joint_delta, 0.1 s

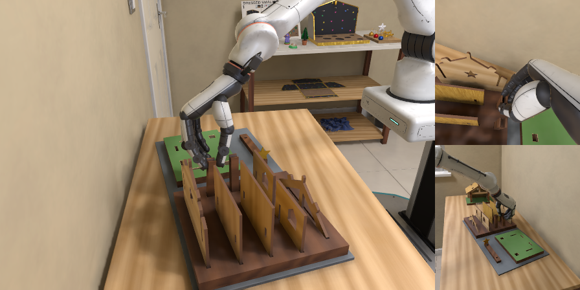R joints -21 40 79 -14 30 32, 777 316 124, -4 31 -95, 99 -13 -9, 12, tips 21 46 177, 30 82 178, 6 76 178, -18 76 173, -39 78 155. Torso joints 482. Base. Camera 833 994 533, -10 -87 -48, -99 13 -4

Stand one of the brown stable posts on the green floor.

R501497497500506496488t500507498i500499500m500501499r500500500l500499500 B500500500
